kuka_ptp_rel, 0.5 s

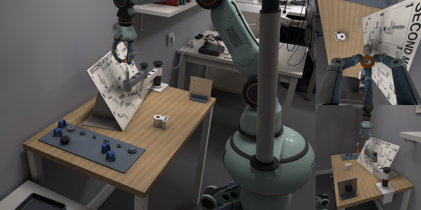R joints -1 21 75 0 74 20, 530 6 1060, 0 1 -100, 94 -34 0, 29, tips 0 -24 146, 18 10 146, -19 11 146. Torso joints 225. Base. Camera -130 1076 1529, 37 -80 -48, -90 -44 5

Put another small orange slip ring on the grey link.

PTP_REL {A1 1.10, A2 0.78, A3 2.59, A4 0.21, A5 -3.38, A6 -1.15}
GRIP(14.0)
